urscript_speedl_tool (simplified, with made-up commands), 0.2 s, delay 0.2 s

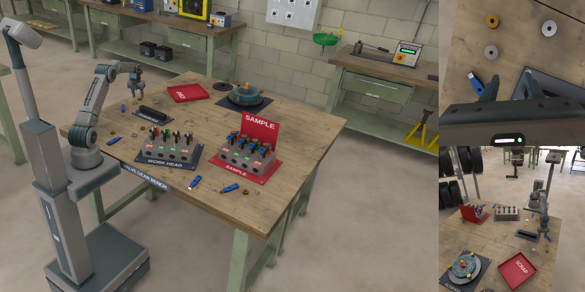R -503 996 2091, 3 99 17, 99 -1 -12, 48. Base. Camera 2050, 3 55 83, 100 -6 0

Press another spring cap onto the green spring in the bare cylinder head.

speedl(in_tool([0.058, -0.072, 0.093, 0.00, 0.00, 0.00]), a=5)
rq_move(143)
set_base([0.000, 0.000, 0.00])
